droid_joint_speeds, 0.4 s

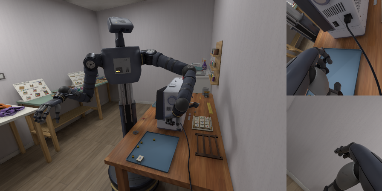R joints -20 18 28 132 23 -50 4, 449 -410 322, 52 -11 -85, 83 -17 53, 96, tips 15 -12 123, 21 106 124, 4 106 125, -13 107 122, -28 104 102. L joints 65 45 -92 76 -79 93 41, 440 293 168, 3 0 -100, 98 19 3, 32, tips 16 -14 108, 16 -79 109, 7 -44 74, -10 -40 66, -21 -39 60. Torso joints 838. Base. Camera 1184 30 644, -95 10 -30, 13 99 -7

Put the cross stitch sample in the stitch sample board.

[0.00, 0.00, 0.00, 0.00, 0.00, 0.00, 0.00, 0.00, 0.000, 0.000, 0.000, 0.000, 0.000, 0.000, 0.000, 0.000, 0.000, 0.000, 0.000, 0.000, 0.000, 0.000, 0.000, -0.23, -0.55, 0.09, -0.45, 0.14, -0.40, 0.64, 0.66, 0.000, 0.000, 0.000, 0.000, 0.000, 0.000, 0.000, 0.000, 0.000, 0.000, 0.000, 0.000, 0.000, 0.000, 0.000, -0.001, 0.000, 0.000, 0.000]
